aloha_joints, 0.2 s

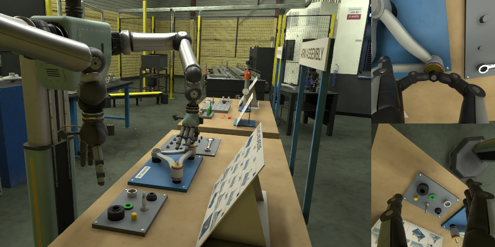R joints 117 74 -132 127 -72 -4 5, 374 -371 148, -1 0 -100, -71 71 1, 126, tips 0 -75 145, 23 74 147, 0 74 147, -23 74 147. L joints 97 32 -124 100 -57 1 56, 511 177 79, 1 -3 -100, 20 98 -2, 14, tips 0 18 129, 23 -89 140, 0 -14 129, -23 -89 140. Torso joints 856. Base. Camera 857 -1073 499, -28 93 -24, 96 29 3
[1.696, 0.552, -2.165, 1.751, -1.003, 0.015, 0.971, 0.11, 0.000, 0.018, 0.129, 0.023, -0.089, 0.140, 0.000, -0.014, 0.129, -0.023, -0.089, 0.140, 2.036, 1.290, -2.310, 2.221, -1.265, -0.068, 0.089, 1.00, 0.000, -0.075, 0.145, 0.023, 0.074, 0.147, 0.000, 0.074, 0.147, -0.023, 0.074, 0.147, 0.856, 0.000, 0.000, 0.000]

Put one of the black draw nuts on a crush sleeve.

[1.724, 0.534, -2.212, 1.755, -0.970, 0.035, 0.604, 0.00, 0.000, 0.014, 0.127, 0.023, -0.089, 0.140, 0.000, -0.006, 0.126, -0.023, -0.089, 0.140, 2.037, 1.291, -2.310, 2.222, -1.266, -0.068, 0.089, 1.00, 0.000, -0.075, 0.145, 0.023, 0.074, 0.147, 0.000, 0.074, 0.147, -0.023, 0.074, 0.147, 0.856, 0.000, 0.000, 0.000]
